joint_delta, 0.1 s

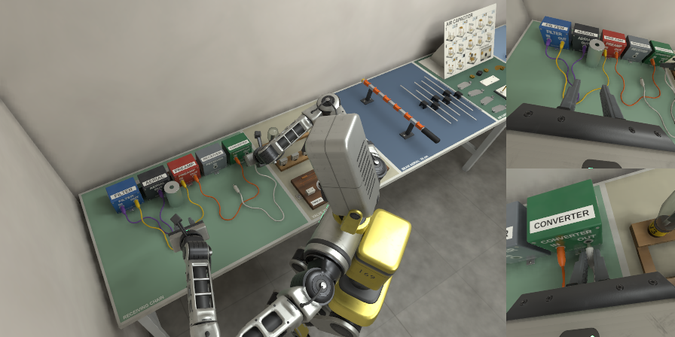R joints 99 43 -117 112 -132 78 109, 517 -242 45, 56 -32 -76, -49 -87 0, 12. L joints 112 73 -113 122 -105 33 25, 501 209 174, 68 -45 -58, -56 -83 0, 37. Torso joints 330. Base. Camera 39 552 1156, 31 -53 -79, -86 -51 1

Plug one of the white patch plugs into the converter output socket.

R499501501487501491489488 B500500500
